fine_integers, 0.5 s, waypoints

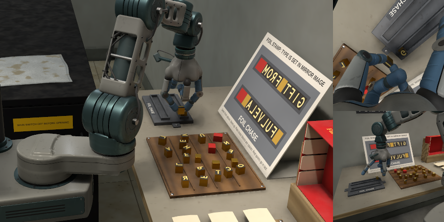R 487 233 62, -1 0 -100, 100 -8 -1, 16, tips 0 -18 157, 125 0 137, 0 16 157, 24 0 98. Base. Camera -18 -1222 758, 27 87 -42, 96 -28 5
48679,23257,6209,-23017,-21334,72,1553,0,-1829,15688,12461,0,13690,0,1624,15703,2353,0,9843,0,0,0

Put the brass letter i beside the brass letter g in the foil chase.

50979,28975,4932,-22839,-21516,-34,76,0,-1318,15452,12621,0,13531,0,773,15272,2346,0,9835,33,0,1
